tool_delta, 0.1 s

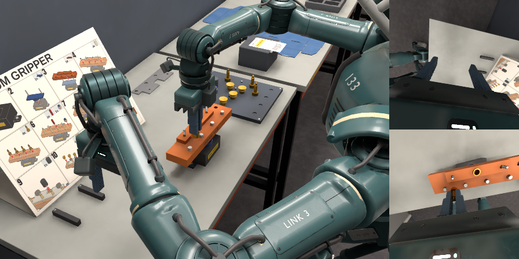R 2 579 784, 1 100 0, 46 0 89, 8. L -136 527 518, -2 100 -1, -88 -1 48, 76. Base. Camera 699, 0 60 80, 100 0 0

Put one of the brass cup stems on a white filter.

R500476506501501500492 L500500500 B500500500
